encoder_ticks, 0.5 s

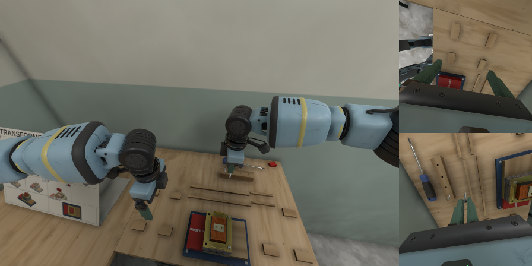R joints 122 26 -107 93 97 -77 -16, 515 -115 137, 0 -1 -100, -99 16 0, 8. L joints 110 38 -93 119 85 -87 -17, 410 134 132, 0 0 -100, 99 -15 0, 106. Torso joints 439. Head 0 38. Camera 182 0 563, 79 0 -62, 0 -100 0
3435,2345,826,3111,3155,1175,1870,8,3300,2479,990,3405,3020,1056,1852,106,439,2048,2481

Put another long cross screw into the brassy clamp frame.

3477,2314,839,3333,3151,1185,2117,6,3300,2479,990,3406,3020,1056,1852,106,439,2048,2482
